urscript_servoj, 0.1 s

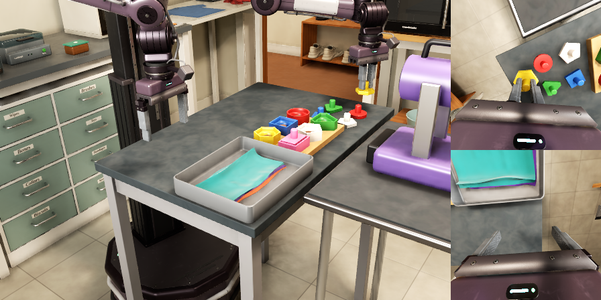R joints 65 47 -91 101 -74 -20 126, 417 -196 136, 0 0 -100, 26 -97 0, 110. L joints 18 19 34 62 -68 -85 17, 465 474 84, 0 0 -100, -23 -97 0, 17. Torso joints 907. Base. Camera 1307 -673 570, -72 52 -45, 60 80 -5
servoj([1.1372, 0.8207, -1.5914, 1.7612, -1.2829, -0.3515, 2.2043]) # right
rq_move(1) # right
servoj([0.3213, 0.3345, 0.5902, 1.0835, -1.1916, -1.4786, 0.2892]) # left
rq_move(216) # left
set_torso([0.907])
set_base([0.000, 0.000, 0.0000])

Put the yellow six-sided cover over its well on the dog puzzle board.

servoj([0.3076, 0.2506, 0.6190, 1.1683, -1.2241, -1.5497, 0.3457]) # left
rq_move(222) # left
set_base([0.000, 0.000, 0.0003])
